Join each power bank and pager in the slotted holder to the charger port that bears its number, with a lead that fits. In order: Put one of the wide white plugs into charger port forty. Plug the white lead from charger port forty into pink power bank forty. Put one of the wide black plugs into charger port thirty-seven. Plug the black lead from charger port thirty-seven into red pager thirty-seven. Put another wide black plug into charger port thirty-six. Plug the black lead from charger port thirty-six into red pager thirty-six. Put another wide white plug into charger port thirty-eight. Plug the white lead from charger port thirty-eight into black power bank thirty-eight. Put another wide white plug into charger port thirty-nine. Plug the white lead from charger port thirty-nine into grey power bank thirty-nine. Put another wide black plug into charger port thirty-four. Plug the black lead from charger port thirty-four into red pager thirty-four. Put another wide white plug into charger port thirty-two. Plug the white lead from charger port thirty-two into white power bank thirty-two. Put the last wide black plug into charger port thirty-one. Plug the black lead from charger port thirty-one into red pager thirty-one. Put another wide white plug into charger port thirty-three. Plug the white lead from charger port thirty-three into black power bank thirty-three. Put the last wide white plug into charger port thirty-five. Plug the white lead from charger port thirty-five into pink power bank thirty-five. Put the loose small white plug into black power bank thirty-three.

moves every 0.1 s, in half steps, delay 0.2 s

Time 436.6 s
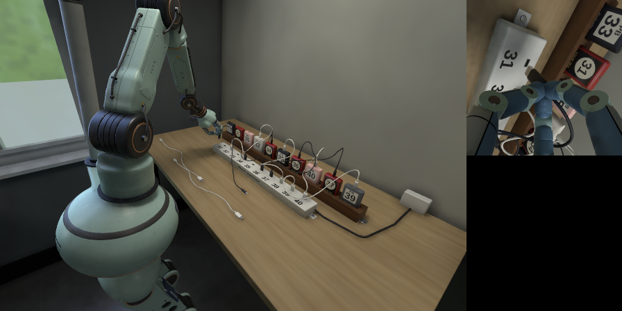C528 R490609508549577542565436541000t500493647i507503647m493503647e451486439

hold
hold
hold
R506506503
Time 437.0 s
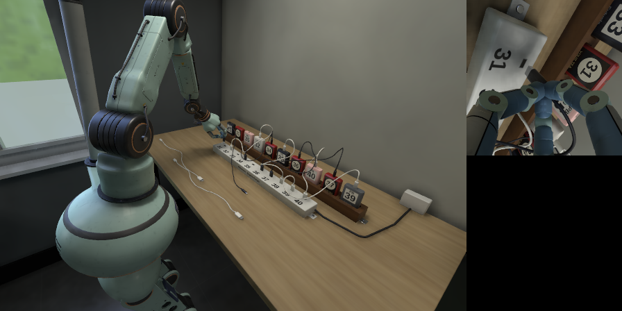C528 R493612509552576540563435542000t500493647i507503647m493503647e452489442

R511512503
R509514503
R504512501
hold
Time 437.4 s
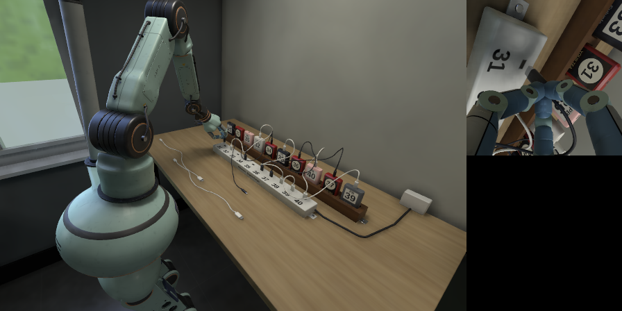C528 R495614510551576540563435542000t500493647i507503647m493503647e453491444

R500502500
hold
hold
R500502500
R501504499
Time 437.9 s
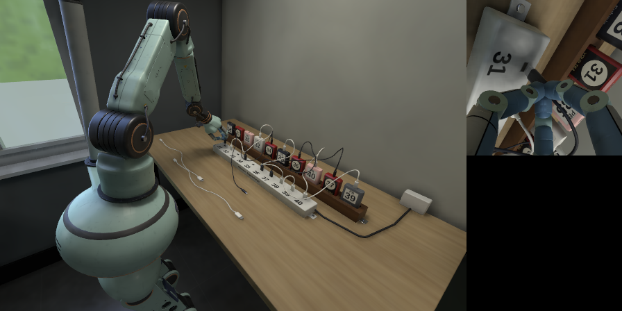C528 R495615510551576540563435542000t500493647i507503647m493503647e453491444

R501506499
R500506500
R500506500
R500506500
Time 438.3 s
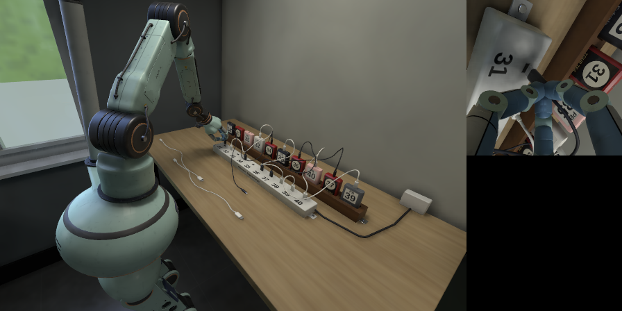C528 R495616510551576540563435542000t500493647i507503647m493503647e454492445

hold
hold
hold
R499504499
R499506499
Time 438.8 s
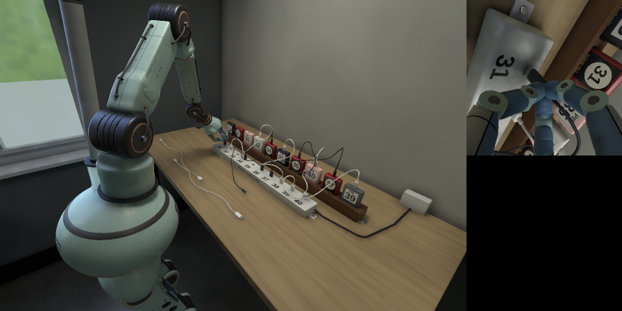C528 R495617510551576541563435542000t500493647i507504647m493503647e454492445

R497508497
R497512497
R497518497
R497520497
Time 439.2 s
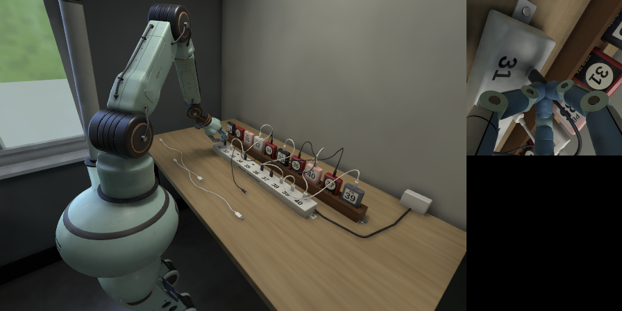C528 R495618509552575541563434542000t500494647i507504647m493504647e454493446

R497522497
R500520497
R499520496
R500522497
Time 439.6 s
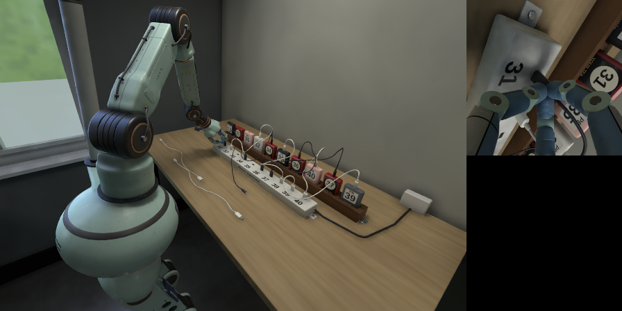C528 R494620509552575541563434541001t500495646i508507648m492506647e454494447

R500522500i490491494
R497520503
R500520506
R504518507
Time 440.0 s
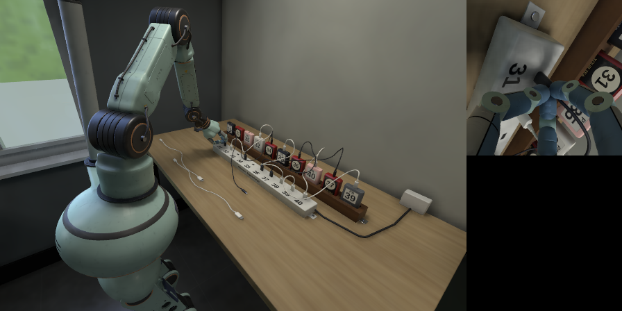C528 R494620508552574542562433541002t500498645i509510648m493509648e454495448

R504514504
R503510500
R503504500
R504496501
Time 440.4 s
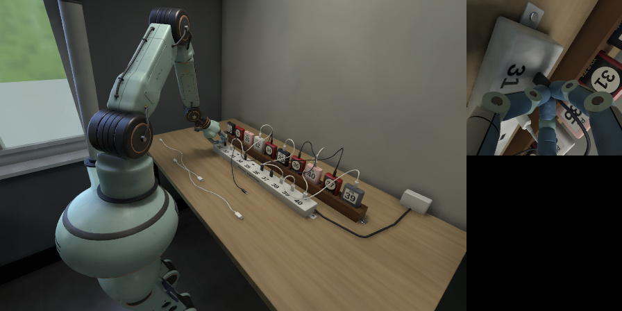C528 R494620509552575541562434541002t500498644i509508648m492508648e454495448

R503492503
R503492503
hold
Rt500504498i491494494m509494494
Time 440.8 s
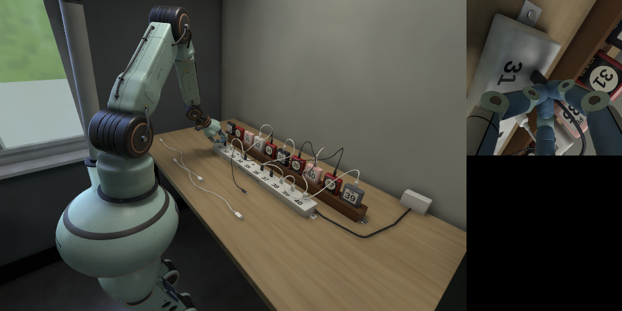C528 R494619509552575541563435542000t500496645i508505647m493505647e454494447

R500500500t500505498i489494494m510493494
R500502500t500506497i488493493m511493493
Rt500507496i487493492m512492492
R499502499t500508496i487492491m513491492
Rt500509495i486491490m514491490
R500502500t500509495i485491490m515490490
Ri485490490
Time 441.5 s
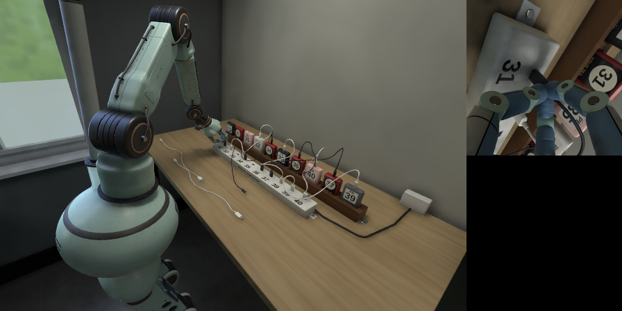C528 R494619509551576541563435542000t500496645i507505647m494505647e454494447

Rt500504497i490494493m509493493
Rt500494500i501500497m499499497
Rt500487501i508504499m491503499
Rt500487502i509505500m490504500
Ri507504501m492504501
hold
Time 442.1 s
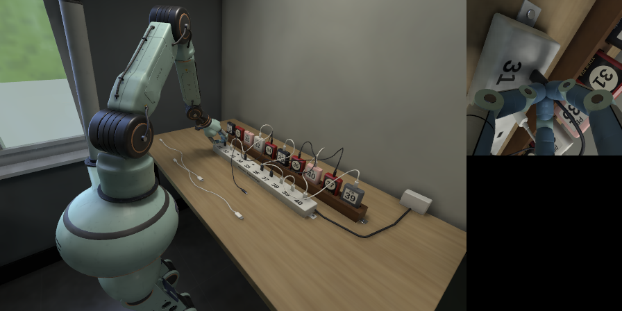C528 R494619509551576540563435542008t500488645i510506645m490506645e454494447

hold
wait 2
Rm501500500
R499496499
R496492496
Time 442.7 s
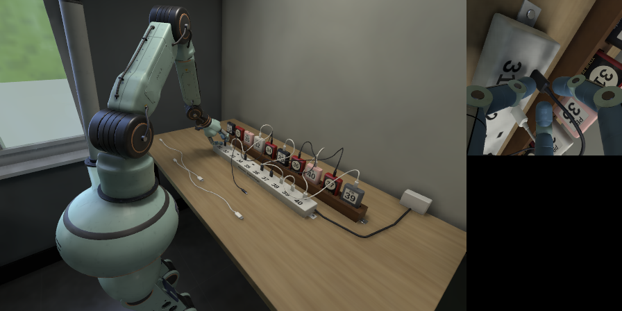C528 R494619509551576540563435542021t500482647i516509646m484509646e454494447

R489486492
R484480487
R477468483
R471458478500498500500
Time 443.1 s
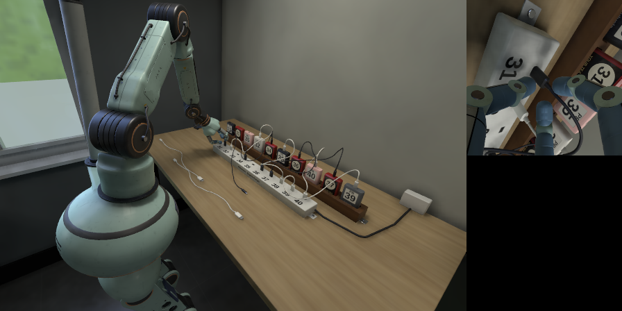C528 R493617508551576541563435542020t500482647i516509646m485509646e453492445

R471454475499486504500
R473456473497472509500
R483464469494466509500
R494472463492466509500
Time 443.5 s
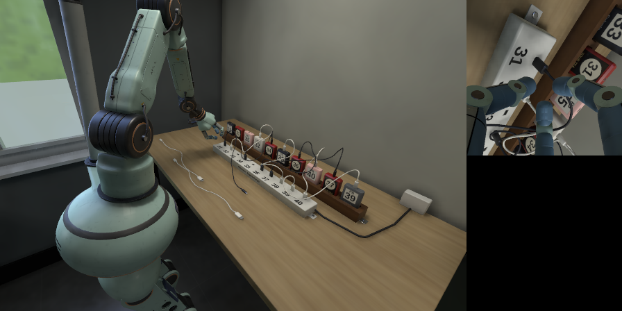C528 R487608503547577544561436547020t500482647i516509646m485509646e450485437

R504480456487468510500
R513490449483470509500
R522496446479470505500
R526502447477472503500
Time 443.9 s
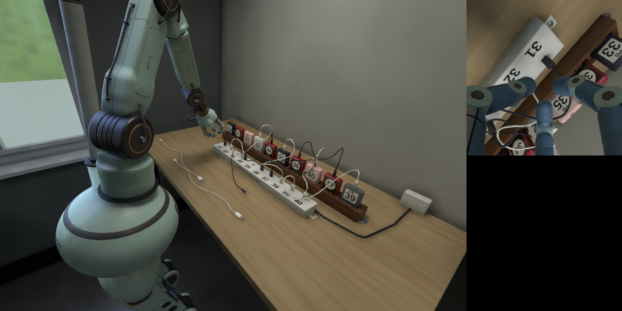C528 R486603493528584547549445568020t500482647i516509646m485509646e452476421

R526504447477472503500
R528506449476474502500
R529508450473476499500
R528508452472476498500
